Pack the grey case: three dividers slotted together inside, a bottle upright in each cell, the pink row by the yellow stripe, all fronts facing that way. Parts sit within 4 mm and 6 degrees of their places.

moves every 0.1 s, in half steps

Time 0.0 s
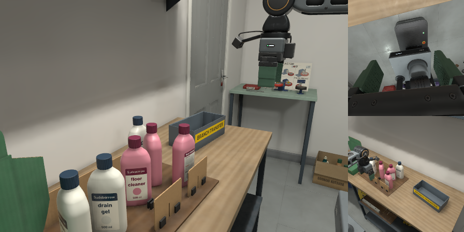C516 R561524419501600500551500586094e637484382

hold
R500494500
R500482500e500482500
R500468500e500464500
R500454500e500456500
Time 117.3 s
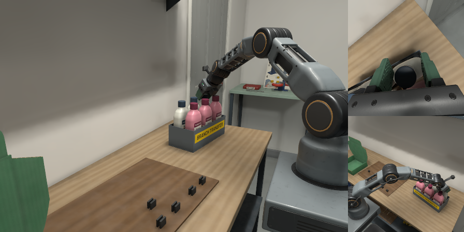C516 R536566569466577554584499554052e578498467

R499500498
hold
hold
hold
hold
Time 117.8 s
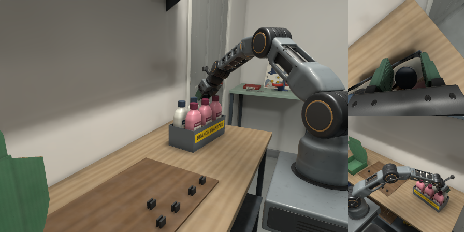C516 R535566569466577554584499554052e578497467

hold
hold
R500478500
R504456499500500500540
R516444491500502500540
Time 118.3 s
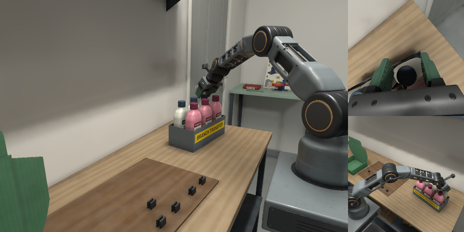C516 R536561569466577554584499554052e578495465

R533444481500506500540
R561448468500510500540
R586454454500514500538
R600456447500516500500
R602456443500516500500
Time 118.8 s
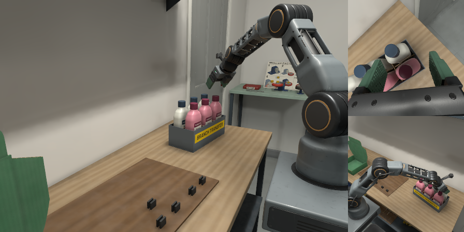C516 R553548560472576558589499545083e586480453

R603454441499518498500
R605456443499518498500
R605456443499518498500
R603456444498516501500
R597458446498516501500
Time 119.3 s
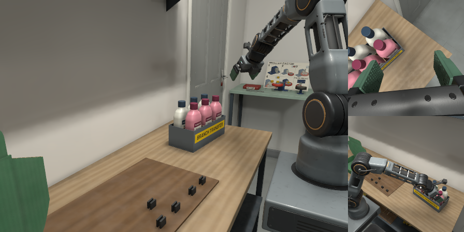C516 R581536545481576562595499530094e596467434

R590462451499516498500
R568472465499512498500
R545482477499508498500
R522492489
hold
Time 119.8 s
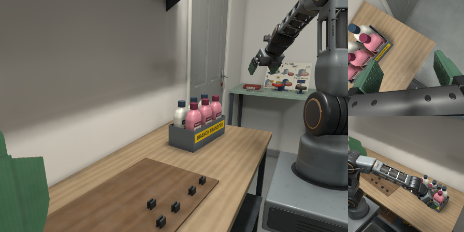C516 R596529536487577563598499522094e599464424

hold
hold
hold
hold
hold
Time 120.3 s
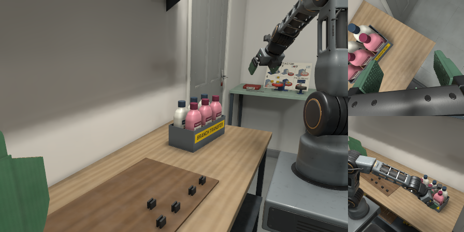C516 R596529536487577563598499522094e599464424

hold
hold
hold
hold
hold
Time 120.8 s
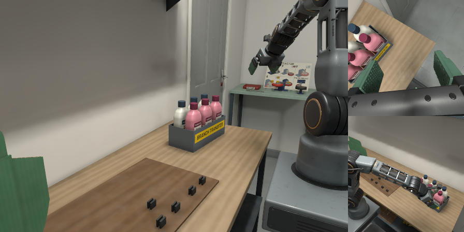C516 R596529536487577563598499522094e599464424

done
